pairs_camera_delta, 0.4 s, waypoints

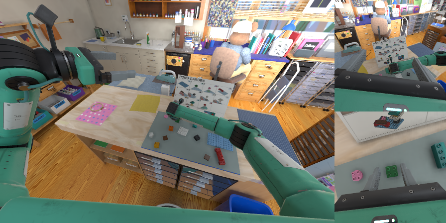R 80 43 870, 22 27 94, 91 29 -29, 48. L -145 -147 355, 69 -30 66, 66 63 -40, 110. Base. Camera 696, 0 -71 -70

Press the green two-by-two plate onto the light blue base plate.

R: position x=+1 y=+4 z=+5 | L: position x=+0 y=+0 z=+0 rotation rx=+0.0 ry=-0.1 rz=+0.1 | base forward=+0 left=+0 turn_left=+0.0
